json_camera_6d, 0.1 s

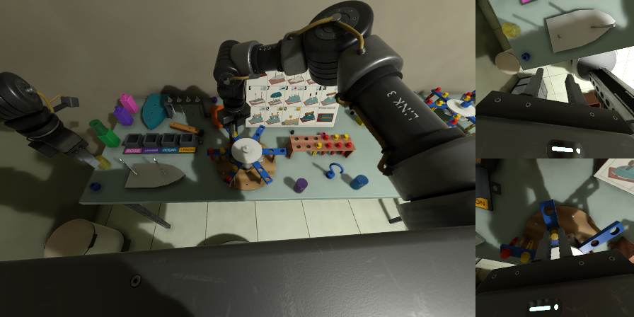R -12 -104 688, 1 54 84, 85 -44 28, 14. L -423 2 489, 0 54 84, 91 36 -22, 44. Base. Camera 1446, 0 -54 -84
{"right": {"position": [-0.012, -0.104, 0.688], "rotation": [-0.520, -0.718, 0.462, 0.854, -0.441, 0.276], "gripper": 0.014}, "left": {"position": [-0.423, 0.002, 0.489], "rotation": [0.424, -0.764, 0.486, 0.906, 0.359, -0.224], "gripper": 0.044}, "base": [0.000, 0.000, 0.000]}

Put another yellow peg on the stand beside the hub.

{"right": {"position": [-0.012, -0.104, 0.688], "rotation": [-0.520, -0.718, 0.463, 0.854, -0.440, 0.276], "gripper": 0.030}, "left": {"position": [-0.423, 0.002, 0.489], "rotation": [0.424, -0.764, 0.486, 0.906, 0.360, -0.224], "gripper": 0.044}, "base": [0.000, 0.000, 0.000]}
